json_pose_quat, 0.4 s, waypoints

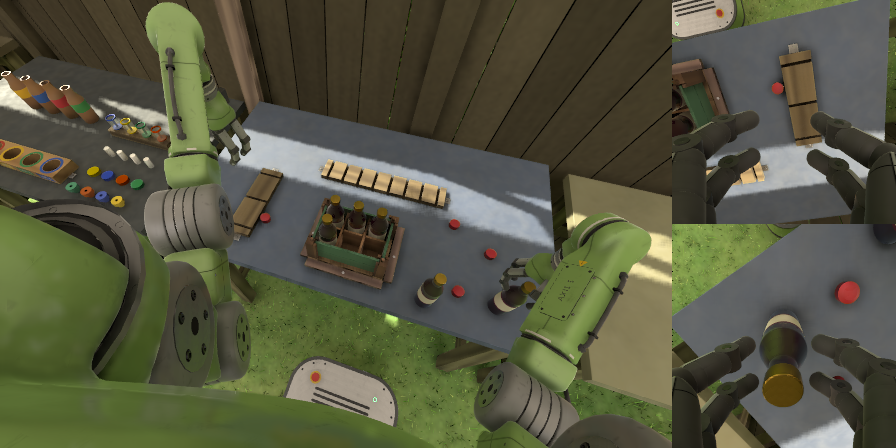R 447 -331 135, 0 0 -100, 50 87 0, 46, tips 18 -31 147, 18 31 147, -18 30 146, -18 -31 146. L 494 423 312, 0 -1 -100, 22 98 0, 42, tips 19 29 147, 18 -29 147, -18 -29 147, -18 29 146. Base. Camera 98 22 803, 49 16 -85, 32 -95 0
{"right": {"position": [0.447, -0.331, 0.135], "rotation": [0.001, -0.258, -0.966, 0.000], "gripper": 0.046, "thumb": [0.018, -0.031, 0.147], "index": [0.018, 0.031, 0.147], "middle": [-0.018, 0.030, 0.146], "ring": [-0.018, -0.031, 0.146]}, "left": {"position": [0.494, 0.423, 0.312], "rotation": [0.002, 0.110, 0.994, -0.003], "gripper": 0.042, "thumb": [0.019, 0.029, 0.147], "index": [0.018, -0.029, 0.147], "middle": [-0.018, -0.029, 0.147], "ring": [-0.018, 0.029, 0.146]}, "base": [0.000, 0.000, 0.000]}

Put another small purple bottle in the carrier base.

{"right": {"position": [0.448, -0.331, 0.102], "rotation": [-0.001, -0.258, -0.966, -0.001], "gripper": 0.036, "thumb": [0.018, -0.026, 0.147], "index": [0.018, 0.026, 0.147], "middle": [-0.018, 0.025, 0.146], "ring": [-0.018, -0.026, 0.146]}, "left": {"middle": [-0.018, -0.029, 0.146]}}
